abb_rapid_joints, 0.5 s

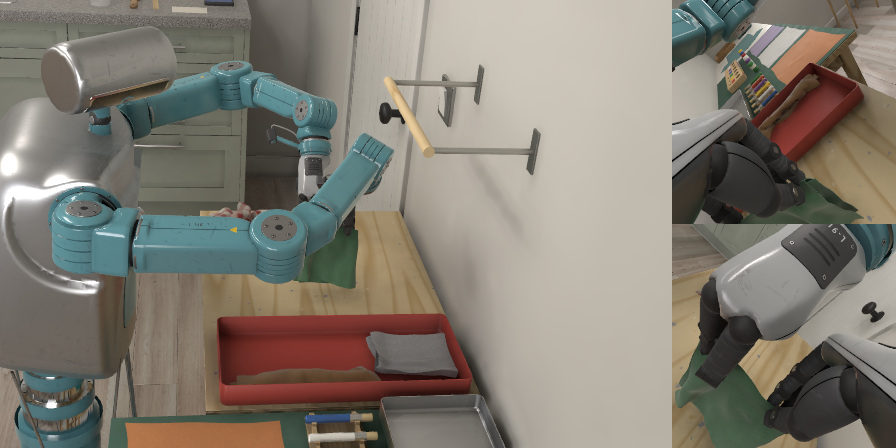R joints 99 10 -71 66 100 -75 -34, 569 38 163, 0 0 -100, 4 100 0, 0, tips 14 37 125, 20 52 125, 4 50 125. L joints 109 33 -88 97 115 -63 -32, 488 42 163, 0 0 -100, 4 100 0, 0, tips 14 -36 125, 24 -47 125, 4 -51 126. Torso joints 217. Base. Camera 238 -1571 1019, 17 87 -46, 99 -15 8
T_ROB_R: MoveAbsJ [99.3,10.1,-71.0,65.6,99.8,-74.7,-34.3], vmax, fine, tool0;
T_ROB_R: g_MoveTo 0.0;
T_ROB_R: Set_thumb [14.3,36.8,124.6];
T_ROB_R: Set_index [19.8,52.3,125.5];
T_ROB_R: Set_middle [4.0,50.4,125.5];
T_ROB_L: MoveAbsJ [109.1,33.2,-87.6,96.8,115.1,-63.2,-32.0], vmax, fine, tool0;
T_ROB_L: g_MoveTo 0.0;
T_ROB_L: Set_thumb [14.3,-35.6,125.0];
T_ROB_L: Set_index [24.1,-47.0,124.6];
T_ROB_L: Set_middle [3.6,-50.9,125.6];
Set_torso [217.0];
Set_base [0.0,0.0,0.0];

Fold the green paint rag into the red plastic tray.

T_ROB_R: MoveAbsJ [98.5,18.5,-71.1,72.3,102.7,-75.7,-36.7], vmax, fine, tool0;
T_ROB_R: Set_thumb [17.7,58.4,115.7];
T_ROB_R: Set_index [19.6,38.6,119.4];
T_ROB_R: Set_middle [4.6,43.5,121.7];
T_ROB_L: MoveAbsJ [110.6,25.5,-89.9,94.0,113.9,-59.4,-26.6], vmax, fine, tool0;
T_ROB_L: Set_thumb [17.5,-59.7,116.1];
T_ROB_L: Set_index [19.1,-35.5,119.3];
T_ROB_L: Set_middle [4.9,-43.1,121.2];
Set_base [0.0,0.1,0.0];
